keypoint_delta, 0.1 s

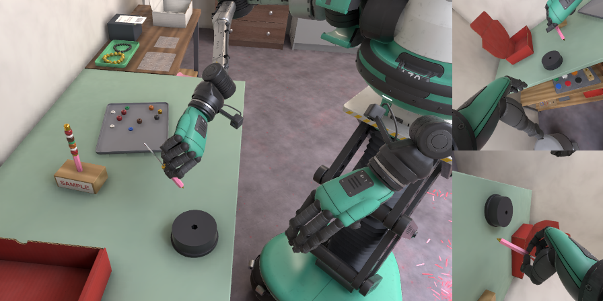R -108 494 528, -76 60 -24, 28 -3 -96, 0, tips 18 36 106, 18 57 108, 6 45 63, -10 43 56, -22 42 51. L 187 471 371, -1 100 0, 97 1 23, 96, tips 15 12 123, 21 -106 124, 4 -106 125, -13 -107 122, -28 -104 102. Camera 617, 3 64 77, 100 -5 0

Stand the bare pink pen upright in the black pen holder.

R540516452474449483472450492t500505498i500495497m500500500r500500500l500500500 L500500500
